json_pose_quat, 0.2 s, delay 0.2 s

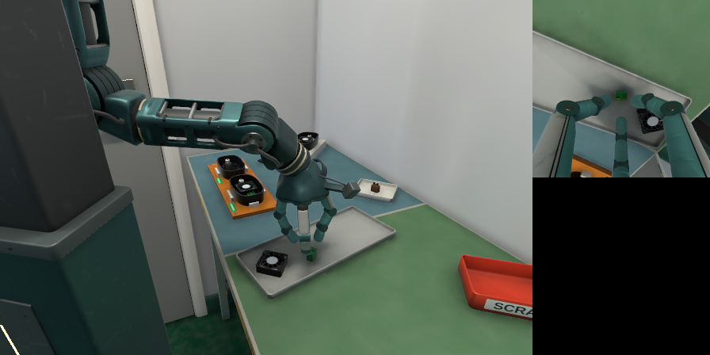R 152 -288 844, -3 -8 -100, -62 78 -5, 34, tips 0 -26 152, 22 12 152, -22 13 153. Base. Camera -333 -347 1210, 87 23 -43, 24 -97 -4
{"arm": {"position": [0.152, -0.288, 0.844], "rotation": [0.026, 0.326, -0.944, 0.034], "gripper": 0.034, "thumb": [0.000, -0.026, 0.152], "index": [0.022, 0.012, 0.152], "middle": [-0.022, 0.013, 0.153]}, "base": [0.000, 0.000, 0.000]}

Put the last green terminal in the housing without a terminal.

{"arm": {"position": [0.152, -0.287, 0.827], "rotation": [0.026, 0.325, -0.945, 0.033], "thumb": [0.000, -0.025, 0.152], "index": [0.022, 0.013, 0.152]}}
